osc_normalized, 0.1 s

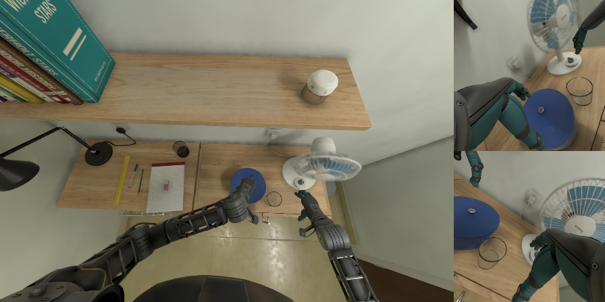R 273 -335 176, -1 0 -100, 100 0 -1, 96, tips 15 -12 123, 21 106 124, 4 106 125, -13 107 122. L 320 -80 211, -1 0 -100, -90 43 1, 90, tips 15 5 124, 24 -99 125, 7 -100 125, -10 -40 66. Base. Head 5 68. Camera 217 5 946, 37 3 -93, 9 -100 0

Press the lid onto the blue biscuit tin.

[0.000, 0.000, 0.000, 0.000, 0.000, 0.000, -1.00, 0.000, 0.000, 0.000, 0.000, 0.000, 0.000, 0.000, 0.000, 0.000, 0.000, 0.000, 0.000, 0.000, 0.000, 0.000, 0.000, 0.000, 0.000, -0.88, 0.000, 0.000, 0.000, 0.000, 0.000, 0.000, 0.000, 0.000, 0.000, 0.000, 0.000, 0.000, 0.000, 0.000, 0.000, 0.000, 0.000]
